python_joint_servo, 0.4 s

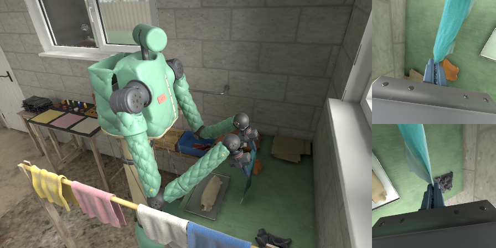R joints 15 14 -25 125 7 -108 -60, 662 -117 1095, 44 0 -90, 90 0 44, 3. L joints 14 11 -24 124 4 -108 -63, 663 109 1093, 44 0 -90, -90 0 -44, 3. Torso joints 944. Base. Camera 765 -1029 1974, -37 77 -53, 92 40 -6
right.servo_j([0.256, 0.236, -0.438, 2.176, 0.127, -1.890, -1.053])
right.gripper.move(0.003)
left.servo_j([0.238, 0.184, -0.416, 2.169, 0.076, -1.892, -1.103])
left.gripper.move(0.003)
torso.move(0.944)
base.move(0.000, 0.000, 0.000)

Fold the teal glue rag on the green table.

right.servo_j([0.258, 0.236, -0.438, 2.179, 0.129, -1.896, -1.052])
right.gripper.move(0.004)
left.servo_j([0.240, 0.184, -0.416, 2.174, 0.078, -1.899, -1.103])
left.gripper.move(0.004)
